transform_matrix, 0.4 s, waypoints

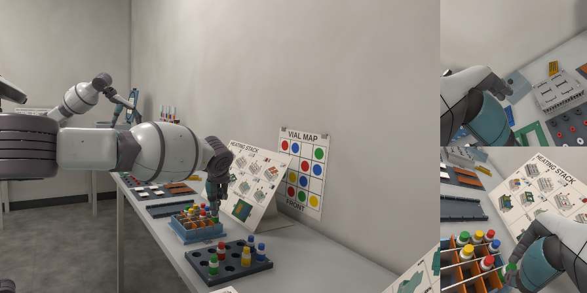R 783 -493 95, 5 9 -99, 77 63 10, 4, tips 21 40 153, 24 73 155, 9 56 78. L 715 338 288, 0 0 -100, -100 0 0, 119, tips 22 14 152, 30 -130 154, 6 -130 154. Base. Camera 268 -1270 458, 55 82 -16, 84 -55 5
right matrix: -0.634 0.771 0.055 0.783 0.773 0.629 0.086 -0.493 0.032 0.097 -0.995 0.095; gripper: 0.004; thumb: 0.021 0.040 0.153; index: 0.024 0.073 0.155; middle: 0.009 0.056 0.078
left matrix: 0.000 -1.000 -0.001 0.715 -1.000 0.000 0.000 0.338 0.000 0.001 -1.000 0.288; gripper: 0.119; thumb: 0.022 0.014 0.152; index: 0.030 -0.130 0.154; middle: 0.006 -0.130 0.154
base: 0.000 0.000 0.000

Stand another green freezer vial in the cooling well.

right matrix: -0.634 0.772 0.056 0.783 0.773 0.629 0.086 -0.492 0.031 0.098 -0.995 0.082; gripper: 0.000; thumb: 0.023 0.046 0.151; index: 0.025 0.067 0.153
left matrix: -0.001 -1.000 -0.001 0.715 -1.000 0.001 0.000 0.339 0.000 0.001 -1.000 0.287
